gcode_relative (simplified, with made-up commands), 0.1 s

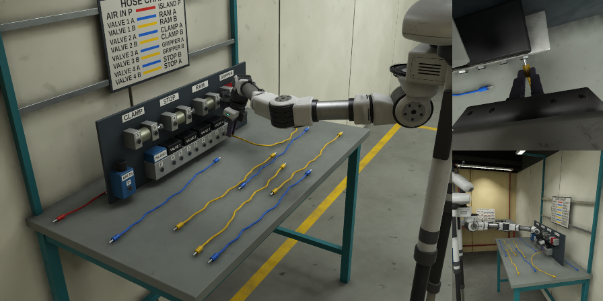R 937 -107 66, 29 -1 -96, -1 -100 0, 12. Base. Camera -53 1337 769, 53 -75 -41, -83 -56 -4

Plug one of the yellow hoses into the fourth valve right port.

G91 G1 X0.8 Y0.8 Z0.0 A0.0 B0.0 C0.0 S0.0
